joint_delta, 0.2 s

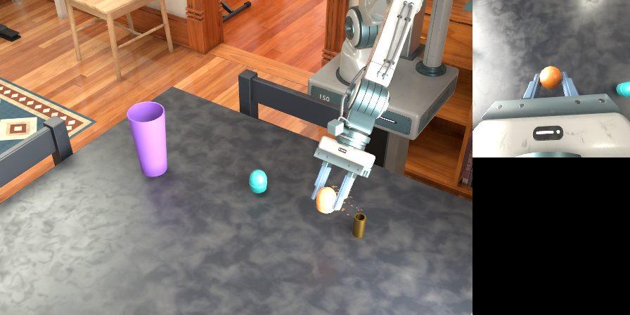R joints -49 37 -32 96 1 14 29, 685 231 98, 65 -1 -76, -3 -100 -1, 41. Torso joints 578. Camera 1557 680 985, -62 -48 -62, -59 80 -4

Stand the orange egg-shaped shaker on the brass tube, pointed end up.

R417508453512500511549496
